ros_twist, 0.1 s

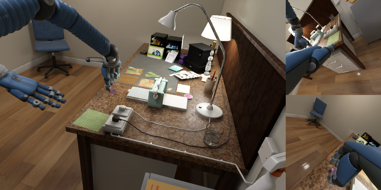R 927 -360 822, 4 2 -100, 96 28 4, 44, tips 27 40 198, 42 110 200, 11 111 199, -18 64 106. L 583 -55 779, 19 6 -98, -39 92 -2, 43, tips 92 -165 118, 46 -224 160, 8 -245 162, -30 -231 155. Camera -139 -806 1428, 85 17 -51, 24 -97 8

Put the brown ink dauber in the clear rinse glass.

right_twist: {linear: {x: 0.029, y: 0.001, z: -0.071}, angular: {x: 0.00, y: 0.00, z: 0.00}}
right_gripper: {position: 0.045}
right_thumb: {thumb_x: 0.001, thumb_y: -0.011, thumb_z: 0.000}
right_index: {index_x: 0.000, index_y: 0.000, index_z: 0.000}
right_middle: {middle_x: 0.000, middle_y: 0.000, middle_z: 0.000}
right_ring: {ring_x: 0.000, ring_y: 0.000, ring_z: 0.000}
left_twist: {linear: {x: 0.000, y: 0.000, z: 0.000}, angular: {x: 0.00, y: 0.00, z: 0.00}}
left_gripper: {position: 0.043}
left_thumb: {thumb_x: 0.000, thumb_y: 0.000, thumb_z: 0.000}
left_index: {index_x: 0.000, index_y: 0.000, index_z: 0.000}
left_middle: {middle_x: 0.000, middle_y: 0.000, middle_z: 0.000}
left_ring: {ring_x: 0.000, ring_y: 0.000, ring_z: 0.000}
